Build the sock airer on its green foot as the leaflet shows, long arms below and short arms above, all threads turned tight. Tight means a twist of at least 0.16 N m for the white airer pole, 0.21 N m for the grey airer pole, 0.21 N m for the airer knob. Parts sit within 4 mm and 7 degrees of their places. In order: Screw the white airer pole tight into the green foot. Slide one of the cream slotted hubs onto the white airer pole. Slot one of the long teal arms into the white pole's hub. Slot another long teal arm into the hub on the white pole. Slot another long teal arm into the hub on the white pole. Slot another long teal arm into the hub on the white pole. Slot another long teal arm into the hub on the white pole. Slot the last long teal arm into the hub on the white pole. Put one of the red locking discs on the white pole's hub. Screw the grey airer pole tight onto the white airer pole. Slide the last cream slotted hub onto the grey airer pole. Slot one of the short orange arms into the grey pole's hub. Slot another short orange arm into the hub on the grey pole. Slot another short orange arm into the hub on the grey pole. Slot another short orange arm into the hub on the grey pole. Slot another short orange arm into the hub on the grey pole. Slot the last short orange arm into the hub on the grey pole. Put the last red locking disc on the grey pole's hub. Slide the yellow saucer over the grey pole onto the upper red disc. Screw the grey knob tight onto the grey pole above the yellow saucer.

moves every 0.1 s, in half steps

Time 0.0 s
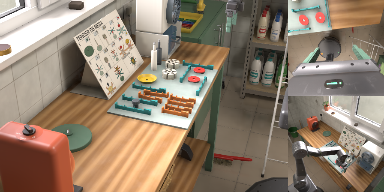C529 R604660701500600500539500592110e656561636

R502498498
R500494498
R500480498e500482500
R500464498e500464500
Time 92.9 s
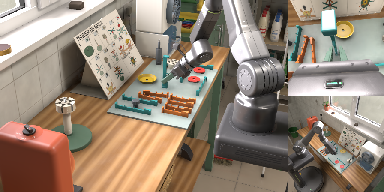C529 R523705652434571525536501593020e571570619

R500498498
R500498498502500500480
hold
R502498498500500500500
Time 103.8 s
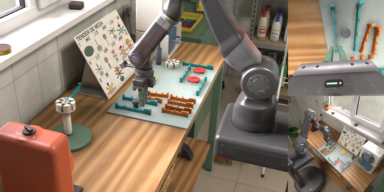C529 R500702596500600500536500593019e535562568

hold
hold
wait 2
R502510498
R500522500500502500500
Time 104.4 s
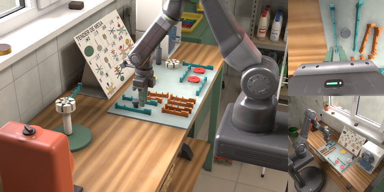C529 R500703596500600500536500593019e534562568

R500532500
R502534500
R504530498
R502520500
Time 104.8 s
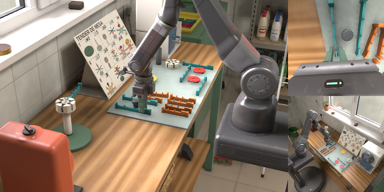C529 R500710596500600500537500593019e529567570

R502512500
R500506500
hold
hold
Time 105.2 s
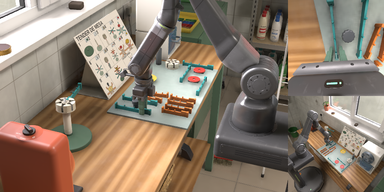C529 R500712596500600500537500593019e527568571

R502498498500500500482
hold
hold
hold
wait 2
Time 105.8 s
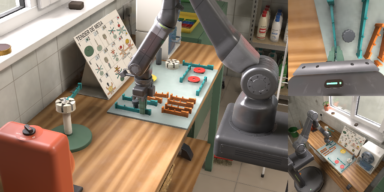C529 R500712596500600500537500593005e527568570

hold
hold
R502490500
R502480500502502500500
R496464496502506500500
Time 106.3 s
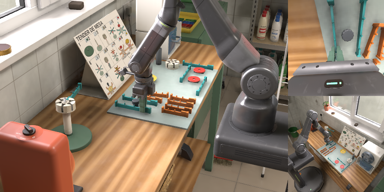C529 R500709596500600500538500592005e529567570

R490450492500514500500
R478442484500526500500
R466442476500540500500
R452444466498558500500
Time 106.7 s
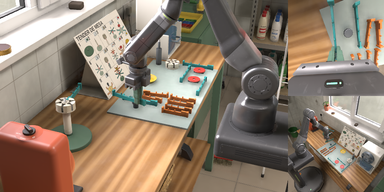C529 R494697592500600501559499580005e535561565

R440446460498570500500
R434448456500578500500
R432448454500582500500
R432448454500584502500
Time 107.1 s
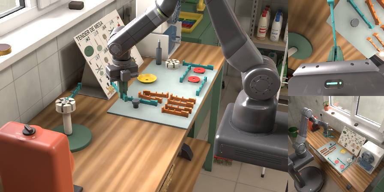C529 R479686582501600500594499533005e537559558

R432448454500586502500
R432448454500586502500
R432450454498588502500
R432456454498588502500
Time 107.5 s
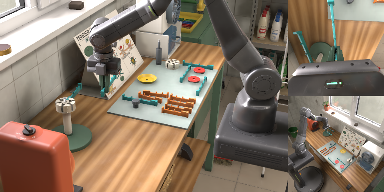C529 R464675572500600500595500468005e535560552

R432464454500588500500
R434478454500586500500
R438490458500582502500
R448498466500570502500
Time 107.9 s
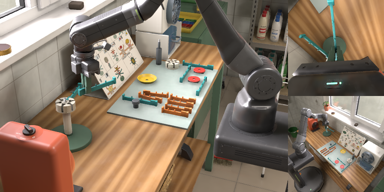C529 R449671562500600501558500419005e529564548

R458502472498556502500
R472504482498538502500
R486502490500522500500
R496500494500510500500
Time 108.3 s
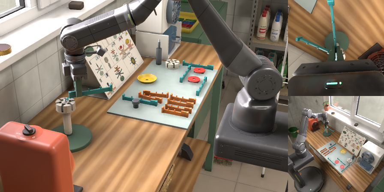C529 R443672559500600500536500407005e524568546

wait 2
R502498502
hold
R502504502
R504508502
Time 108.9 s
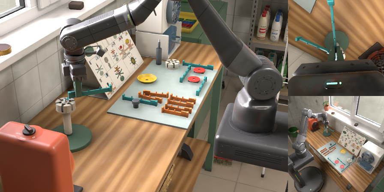C529 R443672559500600500535500406005e524569546

R504510502
R504508502
R502508502
R502508500
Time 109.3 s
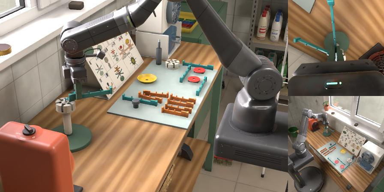C529 R443675559500600500535500406005e523570546

R502508500
R502508500
R502508502
R504508502
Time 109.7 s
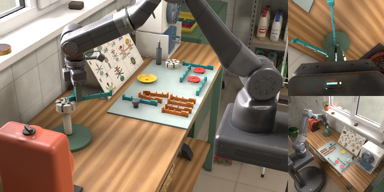C529 R443677559500600500535500406005e522570546

R504508500
R502510500
R502510500
R502508502
